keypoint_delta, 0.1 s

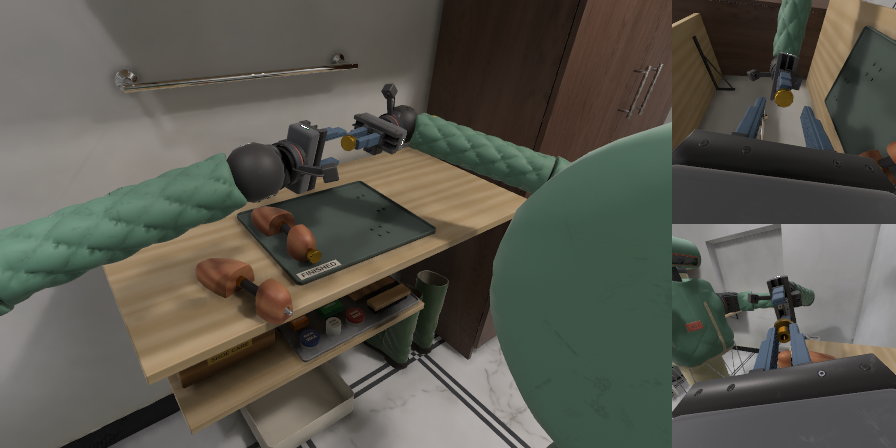R 48 285 784, -58 -8 -81, -79 -16 59, 17. L 10 279 728, 57 10 81, -19 98 1, 50. Base. Camera 546, 2 52 85, 100 -4 0

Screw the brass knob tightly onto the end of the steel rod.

R500500500496499503505501497 L501500501 B500500500
